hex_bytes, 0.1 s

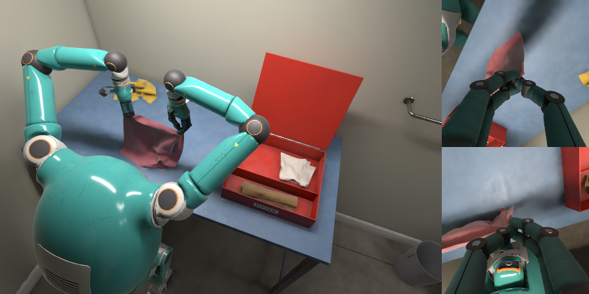R -97 812 693, 3 100 -2, 82 -4 -57, 0, tips 0 -4 143, 12 0 145, -12 -1 144. L -305 811 769, 1 100 -3, -26 3 97, 0, tips 0 7 145, 12 -4 147, -12 3 144. Base. Camera 1053, 6 79 61, 100 -7 0

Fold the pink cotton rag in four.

8807D387E800800800FFF8008008008008008008008008007B487187C800800800FFF800800800800800800800800800800800800
